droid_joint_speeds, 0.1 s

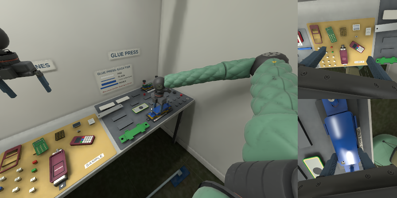R joints 111 61 -122 123 91 -73 131, 636 -311 57, 0 0 -100, -95 -30 0, 55. L joints 109 59 -89 113 106 -101 56, 676 299 322, 0 0 -100, 0 -100 0, 110. Torso joints 578. Base. Camera 142 -34 551, 75 -31 -59, -38 -92 0

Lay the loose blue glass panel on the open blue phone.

[-0.01, 0.01, 0.00, 0.00, -0.01, 0.01, 0.00, 0.53, 0.00, 0.00, 0.00, 0.00, 0.00, 0.00, 0.00, 0.00, 0.000, 0.000, 0.000, 0.00]
